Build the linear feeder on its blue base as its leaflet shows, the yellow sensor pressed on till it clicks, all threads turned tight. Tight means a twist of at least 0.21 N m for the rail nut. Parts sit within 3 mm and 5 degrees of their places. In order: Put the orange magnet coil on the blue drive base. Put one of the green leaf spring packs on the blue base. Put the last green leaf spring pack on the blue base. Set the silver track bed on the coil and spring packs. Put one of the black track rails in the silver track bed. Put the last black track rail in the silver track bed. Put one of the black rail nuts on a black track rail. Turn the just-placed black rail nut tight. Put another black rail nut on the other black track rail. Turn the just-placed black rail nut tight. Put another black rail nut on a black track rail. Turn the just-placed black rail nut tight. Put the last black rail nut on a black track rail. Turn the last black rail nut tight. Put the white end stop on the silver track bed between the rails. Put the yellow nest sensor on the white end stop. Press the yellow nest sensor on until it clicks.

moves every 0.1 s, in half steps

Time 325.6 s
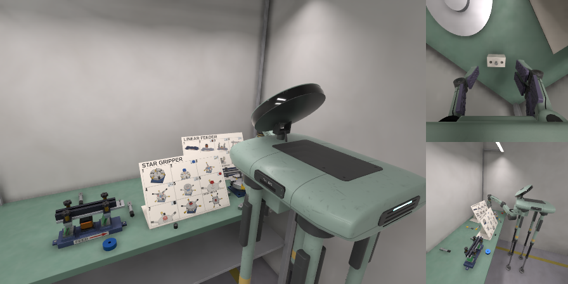C520 R589658624500600500406500534072e597621538

R500516500500502500490
R501530498
R501538498500502500491
R502544499
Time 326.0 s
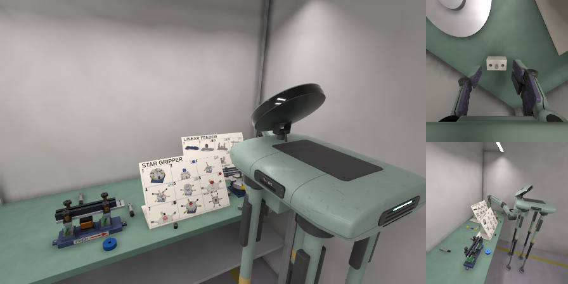C520 R589664624500600500406500535059e599625537

R502546499e514518498
R500542500
R498530501
R500520500
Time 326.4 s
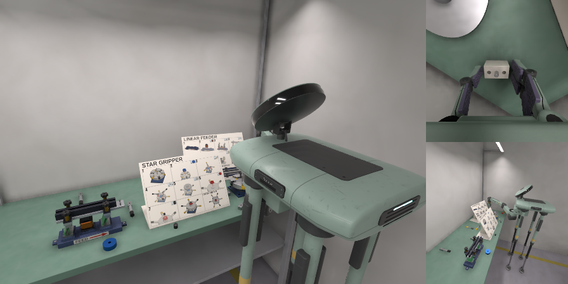C520 R589672624500600500406500535058e601629537

R502510499
hold
hold
hold
R500500500500500500460
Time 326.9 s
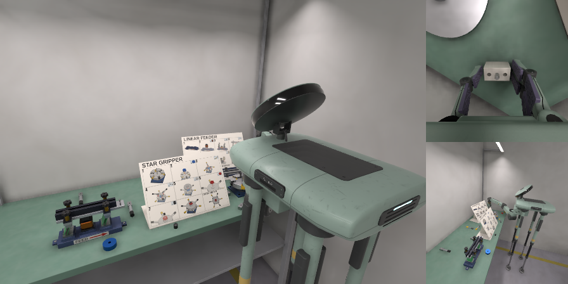C520 R589674624500600500406500535058e602629536

R500500500500500500460
R500500500500500500460
R500500500500500500460
R500500500500500500460
